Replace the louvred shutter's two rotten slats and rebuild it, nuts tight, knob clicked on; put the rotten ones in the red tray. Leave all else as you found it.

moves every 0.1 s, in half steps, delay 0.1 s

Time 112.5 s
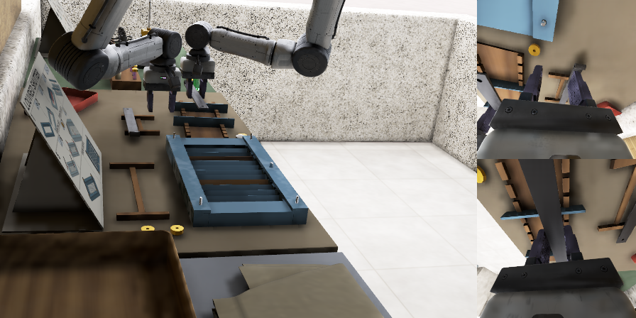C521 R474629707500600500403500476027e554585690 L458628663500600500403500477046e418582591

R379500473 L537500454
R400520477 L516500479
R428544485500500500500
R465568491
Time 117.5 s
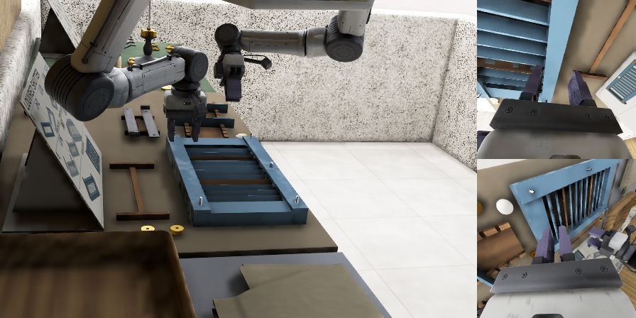C521 R507617664515576436517435426012e578569669 L477629606500600500403500477046e432583538

B487505500
hold
hold
hold
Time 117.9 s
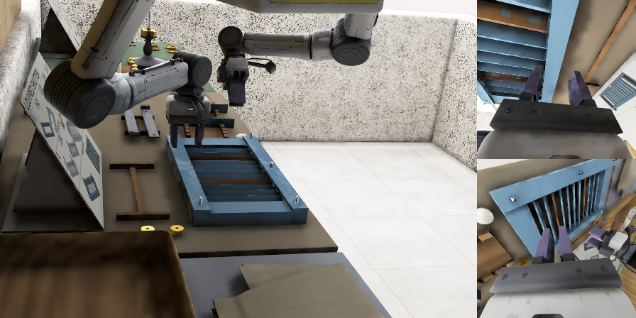C521 R508617659515576436517435426012e578569665 L478629601500600500403500477046e432583534

hold
hold
hold
hold
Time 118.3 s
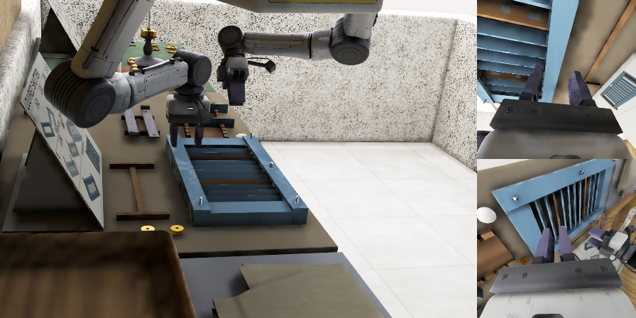C521 R508617659515576436517435426012e578569665 L478629602500600500403500477046e432583535

L502516502
L502534502
L503548505
L503550505
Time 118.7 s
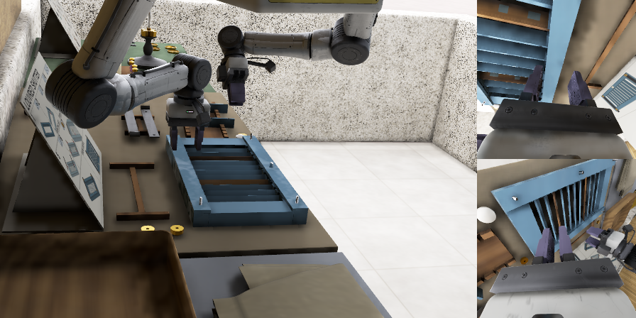C521 R508617659515576436517435426012e578569665 L479632602500600500403500477046e433583535

L503544505
L502536502
L500530500
L500526500
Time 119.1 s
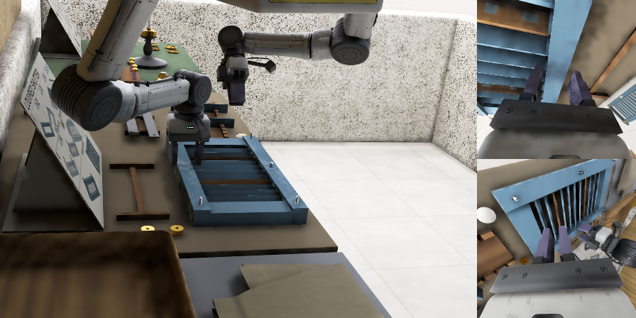C521 R508617659515576436517435426012e578569665 L479641603500600500403500477046e436585535

L500516500
hold
hold
L498500500500500500460
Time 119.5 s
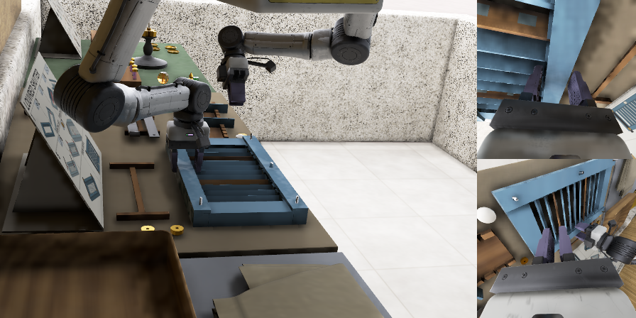C521 R508617659515576436517435426012e578569665 L479645603500600500403500477046e436585535

L500500500500500500460
L500500500500500500460
hold
L500500500500500500460
L500500500500500500490
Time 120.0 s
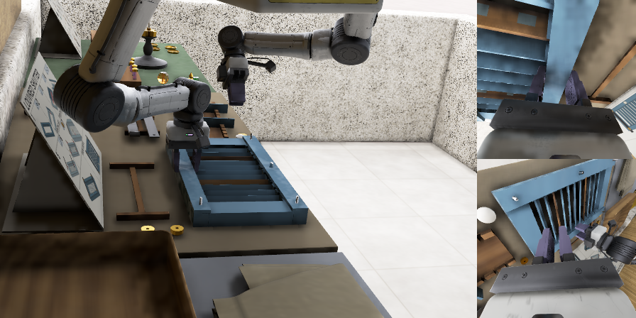C521 R508617659515576436517435426012e578569665 L479645603500600500403500477036e436585535

L500500500500500500490
L500500500500500500490
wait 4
L500486500
L500472500
L500464500
L494462499
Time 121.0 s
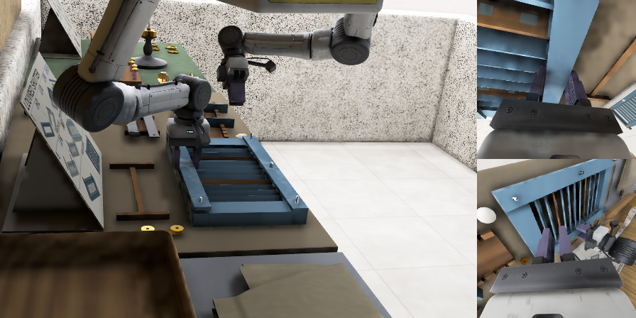C521 R508617659515576436517435426012e578569665 L479642603500600500403500477035e436585535

L474458495
L447458492
L409472485e434462473
L380490480
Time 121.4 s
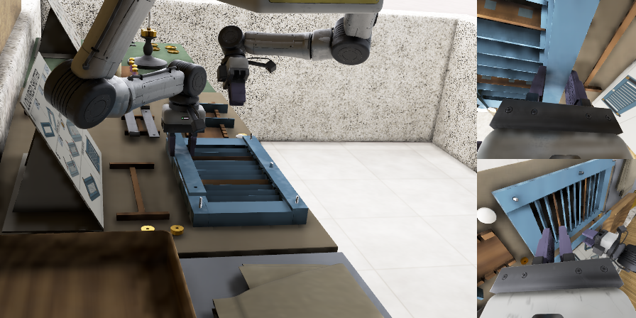C521 R508617659515576436517435426012e578569665 L474634602500600500403500477035e431582533

L366502477500498500500
L374510479
L407534485
L443558491
